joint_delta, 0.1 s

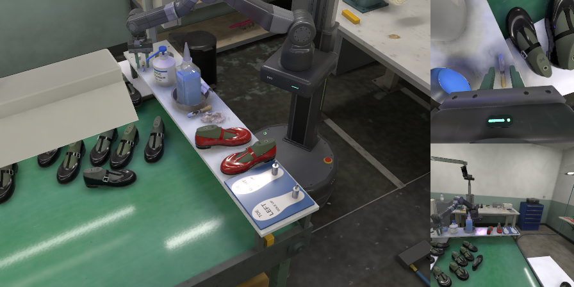R joints 56 71 38 8 72 -100, 429 -608 15, 10 10 -99, 66 -75 0, 33. Torso joints 497. Base. Camera 1737 716 1243, -59 -42 -69, -57 82 -1

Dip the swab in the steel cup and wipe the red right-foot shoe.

R500501497500502500467 B500500500
